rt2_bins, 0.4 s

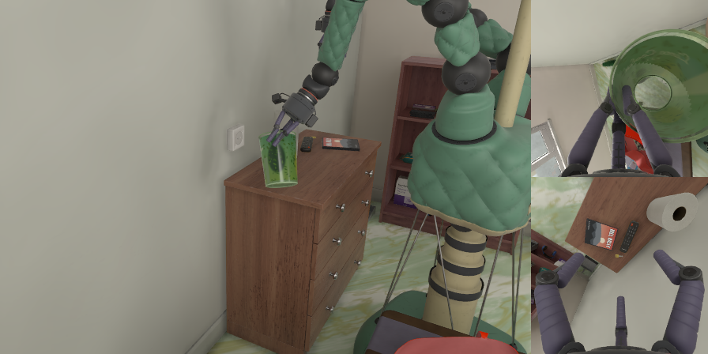R 684 -71 395, 0 0 -100, 0 100 0, 102. L 414 496 229, 19 63 -75, 52 -71 -47, 10. Camera -448 1352 627, 66 -64 -39, -68 -73 3

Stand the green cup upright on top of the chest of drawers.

0 128 128 128 128 128 128 0 151 62 112 97 77 136 255
